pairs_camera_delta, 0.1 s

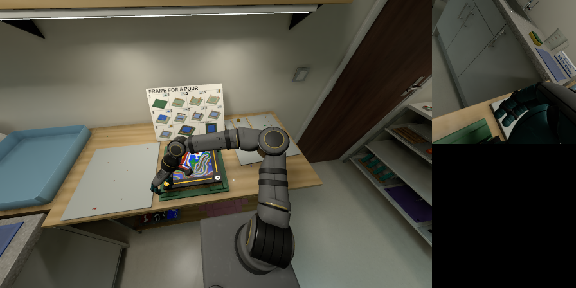R -213 186 605, -1 67 74, -82 42 -39, 30, tips 15 18 104, 21 61 106, 5 62 105. Base. Head -9 49. Camera 653, 0 -66 -75

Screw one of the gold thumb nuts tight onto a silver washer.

position x=+3 y=-16 z=+14 rotation rx=+0.5 ry=-5.1 rz=-6.5 grip=+1 thumb thumb_x=-2 thumb_y=-1 thumb_z=+0 index index_x=+0 index_y=+0 index_z=+0 middle middle_x=+0 middle_y=+0 middle_z=+0 | base forward=+0 left=+0 turn_left=+0.0 | head pan=+0.0 tilt=-0.1
